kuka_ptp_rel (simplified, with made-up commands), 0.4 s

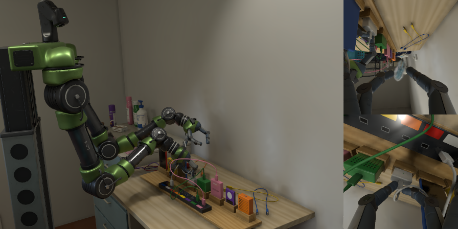R joints -33 9 105 -47 -80 -99, 577 -9 93, 42 13 -90, -66 72 -21, 52, tips 0 -14 146, 12 104 128, -12 7 142. L joints 1 16 102 -142 56 26, 665 63 212, 24 -81 -53, 97 19 15, 66, tips 0 20 145, 12 -104 128, -12 -21 146. Torso joints 558. Base. Camera 161 -1550 748, 21 95 -23, 97 -23 -5

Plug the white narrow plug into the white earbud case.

R: PTP_REL {A1 -1.14, A2 0.00, A3 -2.02, A4 -2.60, A5 0.09, A6 2.34}
R: GRIP(30.7)
R: SET_thumb({thumb_x 0.0, thumb_y -21.3, thumb_z 11.8})
L: PTP_REL {A1 0.02, A2 0.06, A3 -0.18, A4 0.05, A5 -0.06, A6 -0.07}
L: GRIP(65.8)
